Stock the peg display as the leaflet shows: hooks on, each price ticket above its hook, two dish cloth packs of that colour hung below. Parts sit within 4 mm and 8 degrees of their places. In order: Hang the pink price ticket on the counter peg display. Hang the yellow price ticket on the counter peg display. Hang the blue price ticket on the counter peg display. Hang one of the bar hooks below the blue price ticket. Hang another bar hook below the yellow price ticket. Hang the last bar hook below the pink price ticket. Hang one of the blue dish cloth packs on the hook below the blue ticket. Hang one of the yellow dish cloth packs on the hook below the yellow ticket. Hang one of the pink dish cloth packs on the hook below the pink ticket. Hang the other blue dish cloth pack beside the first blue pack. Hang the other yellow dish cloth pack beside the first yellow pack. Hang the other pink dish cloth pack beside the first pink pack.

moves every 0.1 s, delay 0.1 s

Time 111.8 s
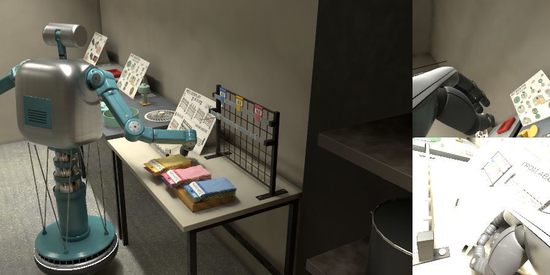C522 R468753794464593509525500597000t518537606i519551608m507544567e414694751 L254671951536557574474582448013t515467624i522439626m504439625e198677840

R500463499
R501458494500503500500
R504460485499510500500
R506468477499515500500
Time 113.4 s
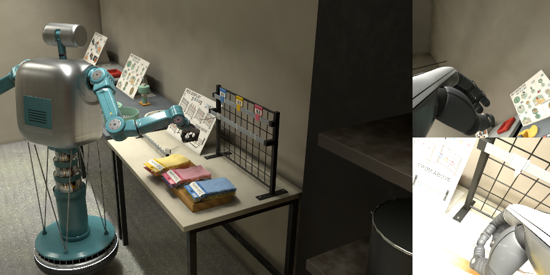C522 R481714760482595527591505542000t518537606i519552608m507544567e400685731 L254671951536557574475582448013t515467624i522439626m504439625e198676840

R513484482498520500500
R514484483498520500500
R515484484498520500500
R515484485498519499500
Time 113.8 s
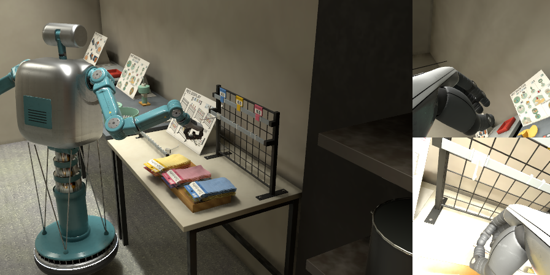C522 R487708752490596528599506513000t518537606i519552608m507544567e400683729 L254671951536557574475582448013t515467624i522439626m504439625e198676840

R515484486498519499500
R515484487498520500500
R516484488498520500500
R517484489498520499500
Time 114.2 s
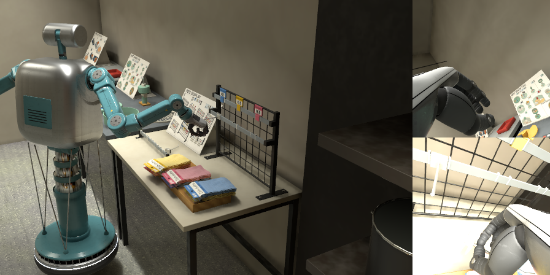C522 R494701746499596527599506484000t518537606i519552608m507544568e403680729 L254671951536557574475582448013t515467624i522439626m504439625e198676840

R517484490498520499500
R518484491498519500500
R518484493498519500500
R519484494498520500500
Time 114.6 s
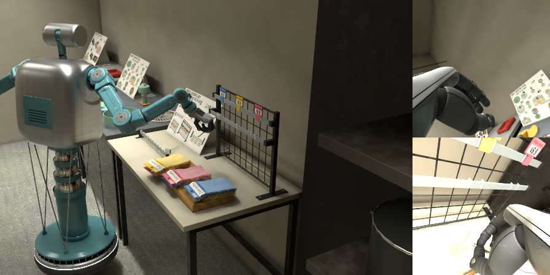C522 R502694742506597524590505457000t518537606i519552608m507544568e409676730 L254671951536557574475582448013t515467624i522439626m504439625e198676840

R520484495498520500500
R520484496498520500500
R520484497497520499500
R521484498497520499500i500497498e524479511
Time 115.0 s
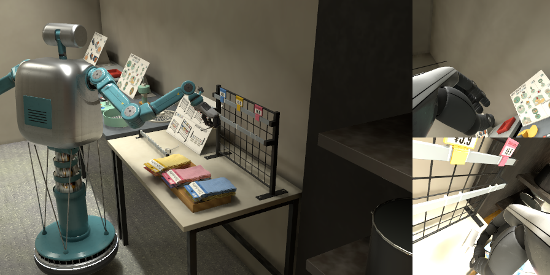C522 R510687740513597519574503432000t518537606i519552608m507544568e419670733 L254671951536557574475582448013t515467624i522439626m504439625e198676840

R523484499498519500500
R527487503498518500500t501503499m500500499
R532492508498515500500t501504499i501496498
R533497511499511499500m500501498
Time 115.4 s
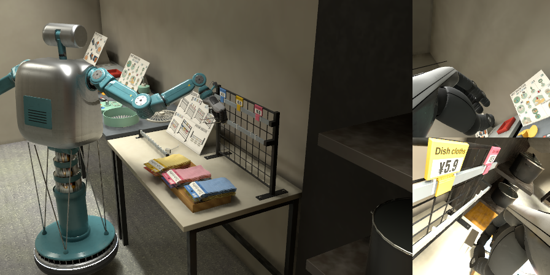C522 R521682740517598512553501415000t518537606i519552608m507544567e430660740 L254671951536557574475582448013t515467624i522439626m504439625e198677840

R531502513499505499500m500501498
R523503511
R511502506
hold
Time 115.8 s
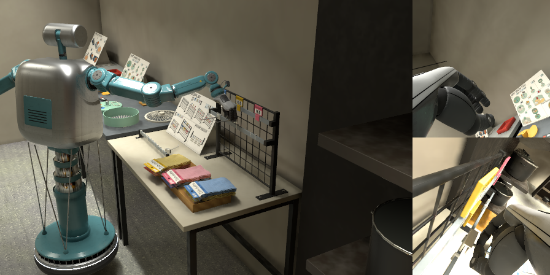C522 R532682745518598509547500411000t518538607i519552609m507545565e440650751 L254671951536558574474582448013t515467624i522439626m504439625e198677840

Rt500502499i500497498
Rm500500501
Rm500499502
R500500500501502499500
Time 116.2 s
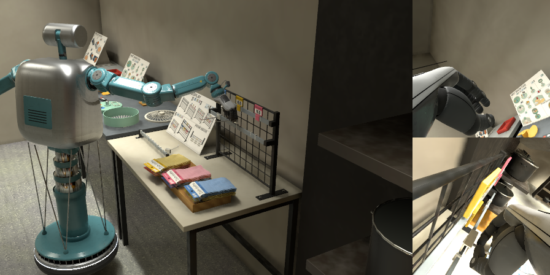C522 R532682745518598510547500412000t518537607i519552609m507545565e440650751 L254671951536557574475582448013t515467624i522439626m504439625e198677840

R500500500503504497500m500500502
R500502500
R500503500501501499500
R500505500
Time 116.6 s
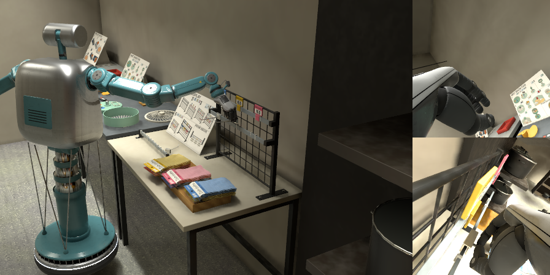C522 R532683745521597511544501410000t518537607i519552609m507544567e440650751 L254671951536557574475582448013t515467624i522439626m504439625e198677840

R500507500500500499500
R500510499501500499500
R500511500501500498500
R500513500501500498500
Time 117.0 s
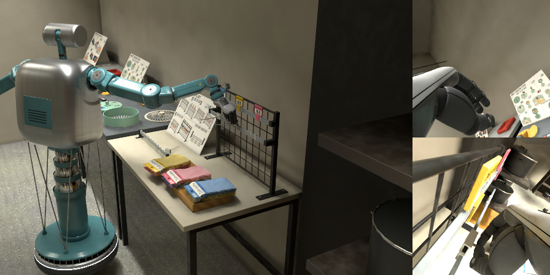C522 R532686745523597512543501410000t518537607i519552609m507544568e439652750 L254671951536557574475582448013t515467624i522439626m504439625e198677840

R499513500501500498500
R500509500
hold
hold
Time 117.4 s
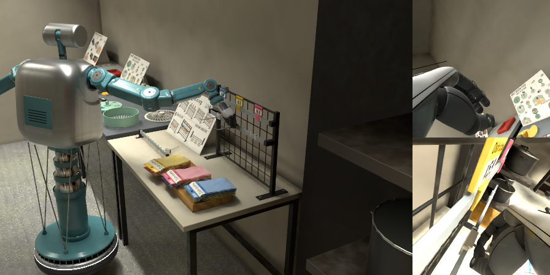C522 R532690745525596513543501410000t517537607i519552608m507544568e437655748 L254671951536557574475582448013t515467624i522439626m504439625e198677840

hold
Rt500501499i500499499
R500501500t501500500i500499500
Rt500499500i500501500
Rt500498500i500502500
Rt500497500i500503500
Rt500496500i500504500
Rt500494501i499509500m500500502
Rt500497500m500499504
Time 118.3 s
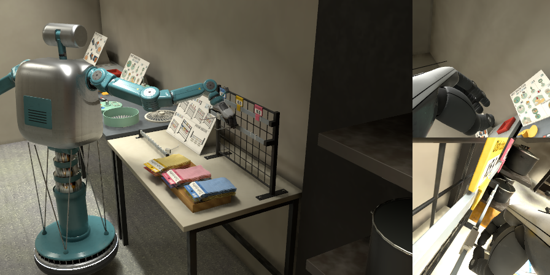C522 R532690745525596513544501410000t518535606i519554608m507544568e438655749 L254671951536557574475582448013t515467624i522439626m504439625e198677840

Rt500499500m500499505
Rm499500504
hold
Rm500500502
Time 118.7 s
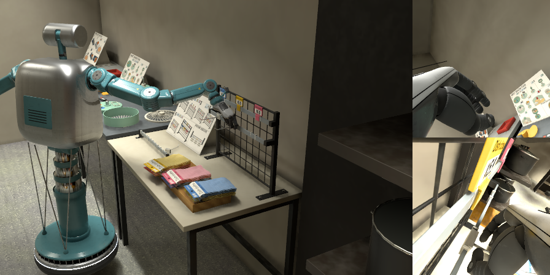C522 R532690745525596513543501410006t518532607i518562608m506544573e438655749 L254671951536557574475582448013t515467624i522439626m504439625e198677840

Ri500499499m500500501
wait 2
R496490498e498498496
R490480496e495500492
R476475491500499499500e484511481
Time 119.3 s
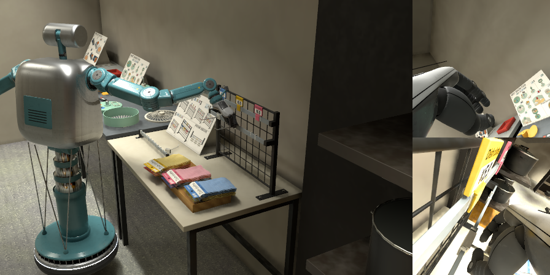C522 R531688744525596513544501410006t518532607i518562608m506543574e437654748 L254671951536558574474582448013t515467624i522439626m504439625e198676840

R464474489499496498500
R465477499498491495500
R474481515497487492500
R481487525496484490500
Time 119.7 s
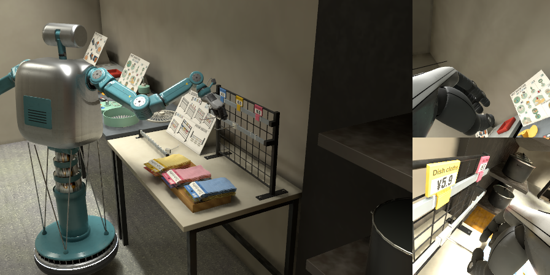C522 R519677743529595514551497414006t518532607i518562608m506543574e428661739 L254671950536557574475582449013t515467624i522439626m504439625e198676840

R485489528496483490500
R486491528496483490500
R486492528496483490500
R486494528497483490500e482510491
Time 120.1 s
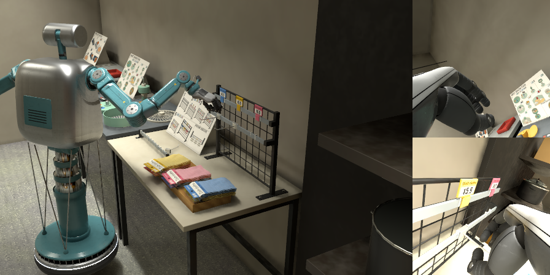C522 R512673754540590516568482429006t518532607i518562608m506543574e420668734 L254671951536558574474582448013t515467624i522439626m504439625e198676840

R486495528497483490500
R486496528497483490500
R486498528497483490500
R487499527496483490500
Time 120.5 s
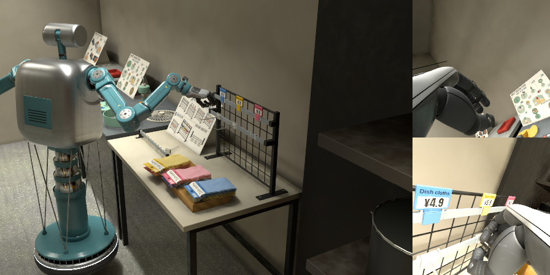C522 R507670766549585522580468449006t518532607i518562608m506543574e413673731 L254671951536557574475582448013t515467624i522439626m504439625e198676840

R487500527496483490500
R486501527497483490500
R486502527497483490500e482507495
R487504527497483490500
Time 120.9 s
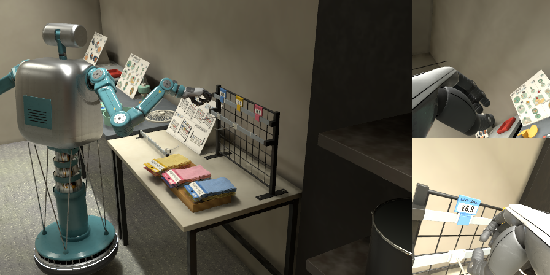C522 R501670778554578530583453471006t518532607i518562608m506543574e405678729 L254671951536557574475582448013t515467624i522439626m504439625e198676840

R487506526497483490500
R487507526496483490500
R486508527496483490500
R487509527497483490500
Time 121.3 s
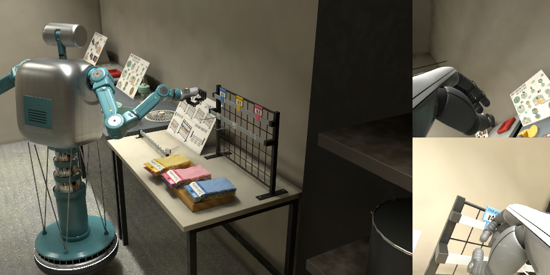C522 R496672790557572539580440495006t518532607i518562608m506543574e399681728 L254671951536557574475582448013t515467624i522439626m504439625e198676840

R487510526497483490500
R487512526497483490500
R487514526496483490500
R488515527496483489500
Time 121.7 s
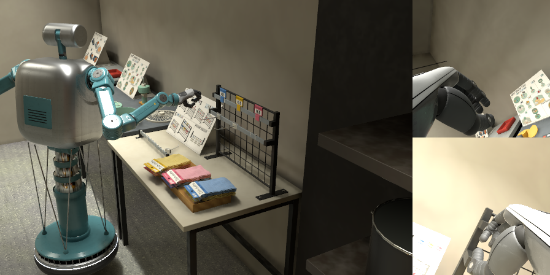C522 R490676801557566550568429516006t518532607i518562608m506543574e395681726 L254671951536557574475582448013t515467624i522439626m504439625e198676840

R488515527497483489500
R488516527497483490500
R487517527496483490500
R487518527496483490500
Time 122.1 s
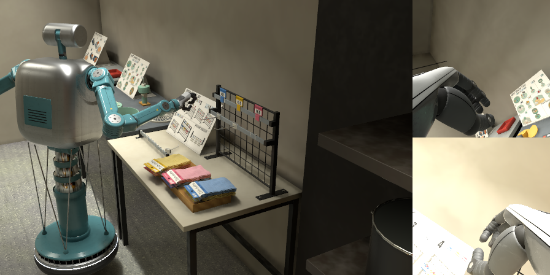C522 R485683813553560560550421535006t518532607i518562608m506543574e396678725 L254671951536557574475582448013t515467624i522439626m504439625e198676840

R488518525497484491500
R493512515498490495500
R498504505499496498500
hold
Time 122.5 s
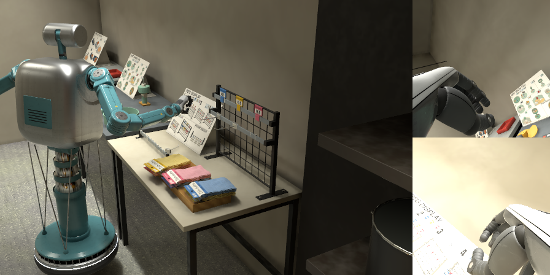C522 R481689822548557567534418546006t518532607i518562608m506543574e402675726 L254671951536558574474582448013t515467624i522439626m504439625e198676840

R500500500
hold
B500499498
B500498493
B500497485
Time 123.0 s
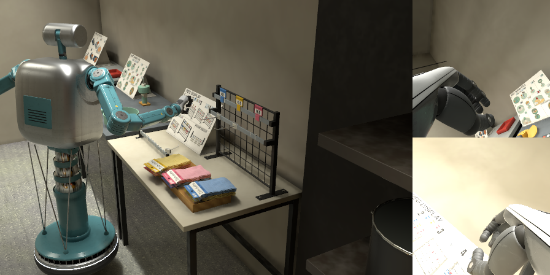C522 R481689821548557566534418546006t518532607i518562608m506543574e402675726 L255671951536557573474582449013t515467624i522439626m504439625e199676840

B499496476
B499495468
B499493461
B499492454
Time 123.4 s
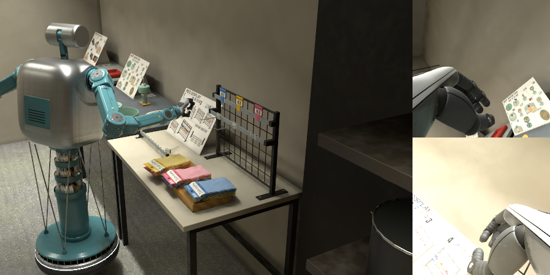C522 R484688806553557562537418543006t518532607i518562608m506543574e399675719 L269671954542557570470582451013t515467624i522439626m504439625e203676847

B499491447
B499490441
B498489436
B498488431
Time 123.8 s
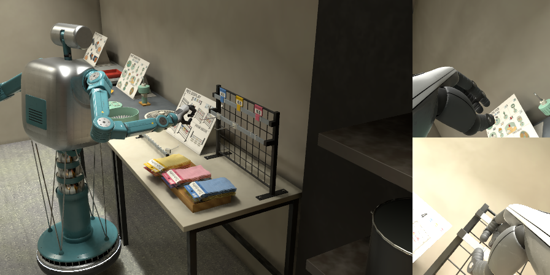C522 R486689774563557552544418536006t518532607i518562608m506543574e388675704 L299671957553558562462582457013t515467624i522439626m504439625e216676861

B498488427
B498487424
B498486422
B498486420
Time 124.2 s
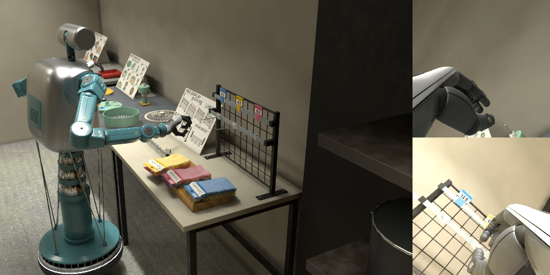C522 R481689732573557537551418525006t518532607i518562608m506543574e370675686 L340671952566558548453582466013t515467624i522439626m504439625e237676878

B497486419
B497486419
B498487420
B498487422
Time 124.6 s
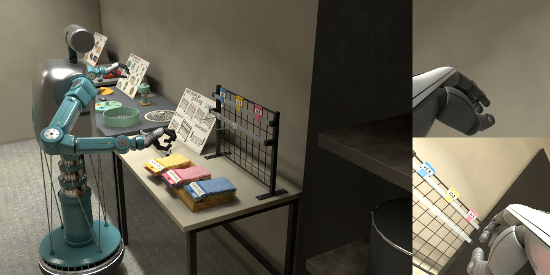C522 R464689688580557517556418512006t518532607i518562608m506543574e345675671 L382671936576558530446582479013t515467624i522439626m504439625e264676890

B498487425
B498487428
B498488431
B498489436
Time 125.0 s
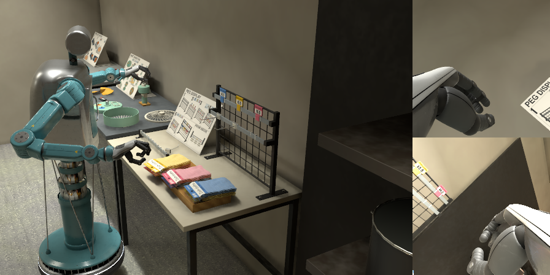C522 R439689653582557499557418499006t518532607i518562608m506543574e319675663 L417671913581558512443582492013t515467624i522439626m504439625e291676895

B499490442
B499491448
B499492454
B499494461
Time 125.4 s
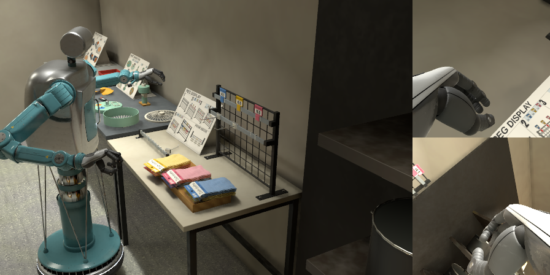C522 R416689630580557484556418489006t518532607i518562608m506543574e298675661 L439671890582558498442582502013t515467624i522439626m504439625e313676895

B499495469
B499496477
B500497485
B500499492
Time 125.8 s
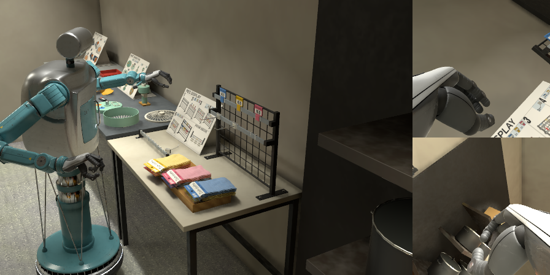C522 R402689621579557477555418484006t518532607i518562608m506543574e287675662 L448671878581557491443582507013t515467624i522439626m504439625e325676893

hold
hold
hold
hold
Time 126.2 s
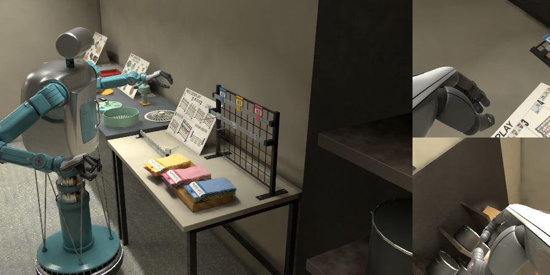C522 R401689620579557476555418483006t518532607i518562608m506543574e285675663 L449671877581557490443582507013t515467624i522439626m504439625e326676893

hold
Lt500507502i499492502m500504497
Lt500521503i498476503m501515482
Lt500534501i496465500m502517464
Lt500536498i495465496m502512458
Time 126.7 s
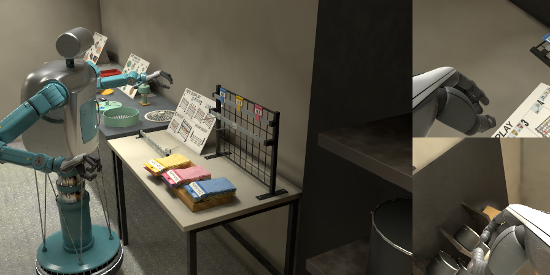C522 R401689620579557476555418483006t518532607i518562608m506543574e285675663 L449671877581557490443582507021t515474626i521430628m504445620e326676893

Lt500527496m501503468
Li497489497
Lm500499493
hold
